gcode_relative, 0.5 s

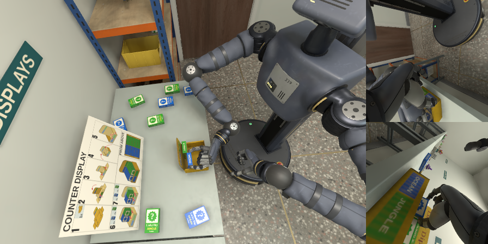R 545 79 92, 95 -28 -11, 28 96 1, 34, tips 16 13 124, 15 80 125, 6 45 63, -10 42 56, -22 41 51. L 384 178 70, 64 -29 -71, 69 63 36, 43, tips 15 -7 124, 15 -86 126, 6 -43 74, -10 -40 66, -22 -39 59. Base. Camera 595 310 829, -10 -49 -87, -92 37 -11

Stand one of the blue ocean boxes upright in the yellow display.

T1 G91 G1 X2.1 Y-0.7 Z-4.2 A0.0 B0.0 C0.0 S19.2
T1 M100 (thumb) -0.8 -2.7 1.0
T1 M100 (index) -0.6 1.2 0.5
T2 G91 G1 X0.0 Y0.0 Z0.0 A0.0 B0.0 C0.0 S42.5
